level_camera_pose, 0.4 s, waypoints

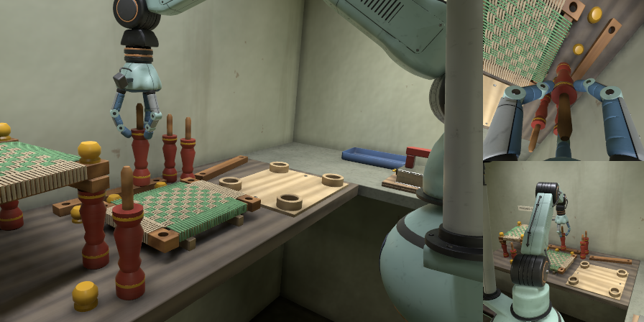R -220 153 807, 0 100 1, -79 0 62, 35, tips 0 -25 146, 23 13 146, -22 13 146. Base. Camera 322, 1 25 97, 100 -5 0
R445538452500600501421500562035t500500500i500500500m500500500 B500500500

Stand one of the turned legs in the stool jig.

R465530451500600500421500562020t500507498i490494496m509495496
